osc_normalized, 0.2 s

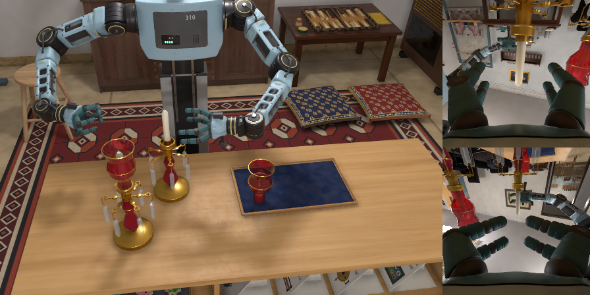R 409 -290 257, 40 92 -1, -92 40 0, 24, tips 19 -20 109, 19 20 109, -19 20 109, -19 -20 109. L 502 -1 290, -22 -97 -9, 98 -21 -5, 99, tips 18 58 131, 19 -57 132, -19 -57 132, -19 57 132. Base. Camera 1660 -7 1118, -78 8 -62, 10 100 1

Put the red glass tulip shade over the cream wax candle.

[-0.002, 0.002, 0.001, 0.000, 0.000, 0.000, 0.58, 0.000, 0.000, 0.000, 0.000, 0.000, 0.000, 0.000, 0.000, 0.000, 0.000, 0.000, 0.000, -0.131, 0.227, 0.035, 0.188, 0.069, 0.151, -0.86, 0.000, 0.000, 0.000, 0.000, 0.000, 0.000, 0.000, 0.000, 0.000, 0.000, 0.000, 0.000, 0.000, 0.000, 0.000]
